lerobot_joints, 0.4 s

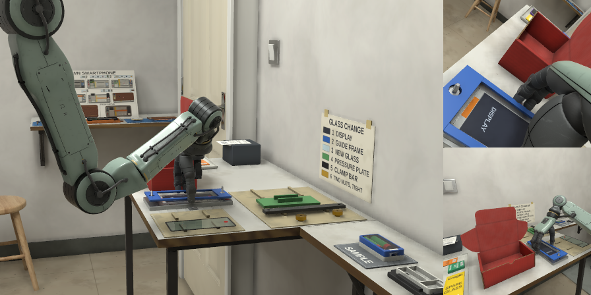R joints -17 11 111 37 -106 -57, 468 244 872, 0 0 -100, 1 100 0, 90, tips 19 2 149, 31 110 150, 8 111 150, -13 52 67. Torso joints 627. Camera 92 -1307 1288, 29 94 -18, 96 -29 1
{"j1.pos": -16.6, "j2.pos": 11.3, "j3.pos": 111.5, "j4.pos": 36.6, "j5.pos": -106.5, "j6.pos": -56.9, "grip.pos": 78, "thumb_x.pos": 19.0, "thumb_y.pos": 1.8, "thumb_z.pos": 149.1, "index_x.pos": 30.7, "index_y.pos": 110.3, "index_z.pos": 150.1, "middle_x.pos": 8.3, "middle_y.pos": 111.2, "middle_z.pos": 149.7, "ring_x.pos": -13.5, "ring_y.pos": 52.2, "ring_z.pos": 67.2, "t1.pos": 626.7}

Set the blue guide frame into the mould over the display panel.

{"j1.pos": -16.6, "j2.pos": 11.1, "j3.pos": 111.3, "j4.pos": 36.5, "j5.pos": -106.1, "j6.pos": -57.1, "grip.pos": 66, "thumb_x.pos": 19.5, "thumb_y.pos": 3.3, "thumb_z.pos": 149.1, "index_x.pos": 30.7, "index_y.pos": 109.2, "index_z.pos": 150.1, "middle_x.pos": 8.3, "middle_y.pos": 111.2, "middle_z.pos": 149.7, "ring_x.pos": -13.5, "ring_y.pos": 52.3, "ring_z.pos": 67.3, "t1.pos": 626.7}
